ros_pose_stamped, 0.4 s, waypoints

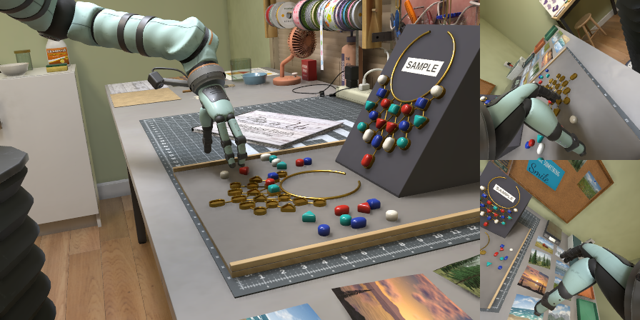R 464 56 325, 0 0 -100, 100 0 0, 81, tips 13 -10 103, 18 89 104, 3 90 105. L 361 374 52, 0 0 -100, -59 81 0, 81, tips 13 11 103, 18 -86 105, 4 -90 105. Camera 485 -395 286, -11 95 -30, 99 10 -7
right_pose: {position: {x: 0.4639, y: 0.0557, z: 0.3251}, orientation: {x: -0.707, y: -0.707, z: 0.001, w: 0.000}}
right_gripper: {position: 0.0806}
right_thumb: {thumb_x: 0.0126, thumb_y: -0.0103, thumb_z: 0.1033}
right_index: {index_x: 0.0178, index_y: 0.0890, index_z: 0.1043}
right_middle: {middle_x: 0.0034, middle_y: 0.0896, middle_z: 0.1053}
left_pose: {position: {x: 0.3611, y: 0.3738, z: 0.0522}, orientation: {x: -0.309, y: 0.951, z: 0.000, w: 0.000}}
left_gripper: {position: 0.0806}
left_thumb: {thumb_x: 0.0128, thumb_y: 0.0107, thumb_z: 0.1031}
left_index: {index_x: 0.0179, index_y: -0.0856, index_z: 0.1054}
left_middle: {middle_x: 0.0036, middle_y: -0.0899, middle_z: 0.1049}

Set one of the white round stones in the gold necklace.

right_pose: {position: {x: 0.4640, y: 0.0559, z: 0.3250}, orientation: {x: -0.707, y: -0.707, z: 0.002, w: 0.001}}
left_pose: {position: {x: 0.3619, y: 0.3731, z: 0.0275}, orientation: {x: -0.340, y: 0.941, z: 0.001, w: 0.001}}
left_gripper: {position: 0.0609}
left_thumb: {thumb_x: 0.0128, thumb_y: -0.0052, thumb_z: 0.1043}
left_index: {index_x: 0.0179, index_y: -0.0760, index_z: 0.1055}
left_middle: {middle_x: 0.0036, middle_y: -0.0769, middle_z: 0.1054}
